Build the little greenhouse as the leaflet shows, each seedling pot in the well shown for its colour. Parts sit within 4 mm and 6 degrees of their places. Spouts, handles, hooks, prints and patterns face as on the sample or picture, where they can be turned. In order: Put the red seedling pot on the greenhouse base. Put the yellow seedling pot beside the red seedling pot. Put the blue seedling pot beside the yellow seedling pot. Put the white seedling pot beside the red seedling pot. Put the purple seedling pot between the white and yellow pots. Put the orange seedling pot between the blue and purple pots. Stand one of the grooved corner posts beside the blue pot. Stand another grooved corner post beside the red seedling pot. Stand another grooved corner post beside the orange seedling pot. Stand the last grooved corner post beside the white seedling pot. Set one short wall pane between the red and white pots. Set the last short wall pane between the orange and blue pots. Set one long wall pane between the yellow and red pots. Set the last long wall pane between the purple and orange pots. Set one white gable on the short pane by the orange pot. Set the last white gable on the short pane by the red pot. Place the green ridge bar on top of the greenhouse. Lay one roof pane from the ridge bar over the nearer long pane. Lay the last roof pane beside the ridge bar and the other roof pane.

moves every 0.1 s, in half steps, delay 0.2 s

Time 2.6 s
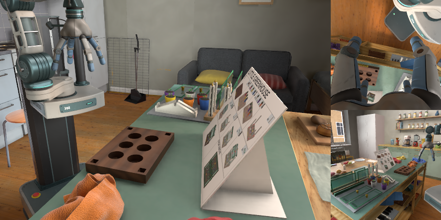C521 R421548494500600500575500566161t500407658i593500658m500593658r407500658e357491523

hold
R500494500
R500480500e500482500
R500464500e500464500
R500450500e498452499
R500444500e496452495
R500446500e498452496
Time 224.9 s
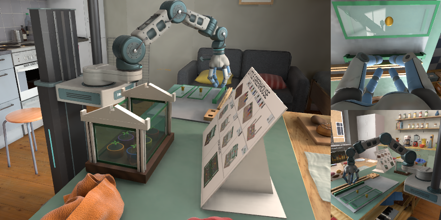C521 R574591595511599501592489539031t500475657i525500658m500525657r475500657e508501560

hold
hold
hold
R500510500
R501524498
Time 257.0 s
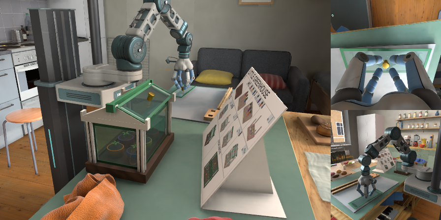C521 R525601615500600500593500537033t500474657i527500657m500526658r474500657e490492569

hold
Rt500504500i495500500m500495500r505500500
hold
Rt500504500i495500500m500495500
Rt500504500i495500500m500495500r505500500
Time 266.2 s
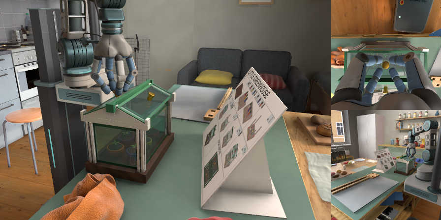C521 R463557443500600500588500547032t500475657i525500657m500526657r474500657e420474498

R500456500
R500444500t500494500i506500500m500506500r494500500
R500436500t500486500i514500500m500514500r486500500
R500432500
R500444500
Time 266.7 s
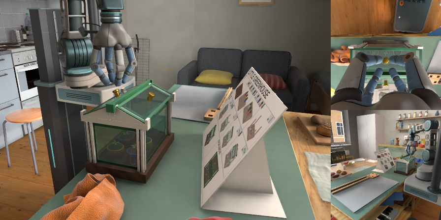C521 R463548443500600500589500547034t500474658i526500657m500526657r474500657e420473500

R500462500
R500482500
R500494500
hold
hold
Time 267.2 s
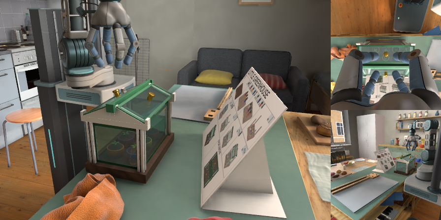C521 R463536443500600500589500547059t500461658i539500657m500539658r461500657e420473501

hold
hold
hold
hold
hold
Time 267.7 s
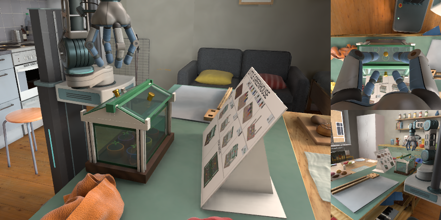C521 R463535443500600500589500547060t500461658i540500657m500539658r461500657e420473501

hold
hold
hold
hold
hold
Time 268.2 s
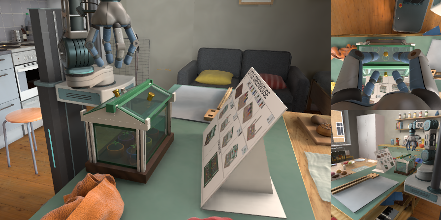C521 R463535443500600500589500547060t500461658i540500657m500539658r461500657e420473501

done
